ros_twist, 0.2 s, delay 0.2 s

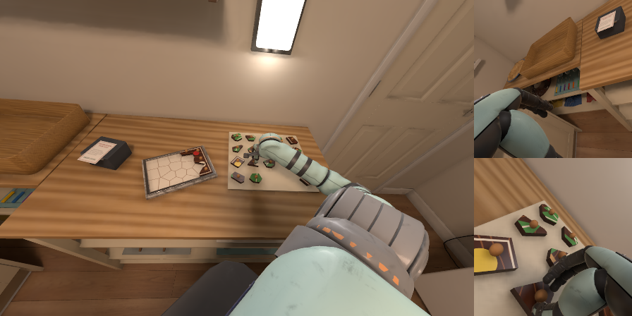R 401 -485 41, 0 0 -100, 76 -65 0, 24, tips 12 21 104, 20 58 105, 5 58 105. L 375 417 302, 0 0 -100, -100 0 0, 81, tips 13 10 103, 18 -89 104, 3 -90 105. Base. Head -42 42. Camera 124 -56 578, 46 -50 -73, -67 -74 9

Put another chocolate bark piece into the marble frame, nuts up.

right_twist: {linear: {x: -0.002, y: 0.001, z: -0.003}, angular: {x: 0.00, y: 0.00, z: 0.00}}
right_gripper: {position: 0.024}
right_thumb: {thumb_x: 0.000, thumb_y: 0.000, thumb_z: 0.000}
right_index: {index_x: 0.000, index_y: 0.000, index_z: 0.000}
right_middle: {middle_x: 0.000, middle_y: 0.000, middle_z: 0.000}
left_twist: {linear: {x: 0.000, y: 0.000, z: 0.000}, angular: {x: 0.00, y: 0.00, z: 0.00}}
left_gripper: {position: 0.081}
left_thumb: {thumb_x: 0.000, thumb_y: 0.000, thumb_z: 0.000}
left_index: {index_x: 0.000, index_y: 0.000, index_z: 0.000}
left_middle: {middle_x: 0.000, middle_y: 0.000, middle_z: 0.000}
cmd_vel: {linear: {x: 0.000, y: 0.000}, angular: {z: 0.00}}
head: {pan: 0.00, tilt: 0.00}
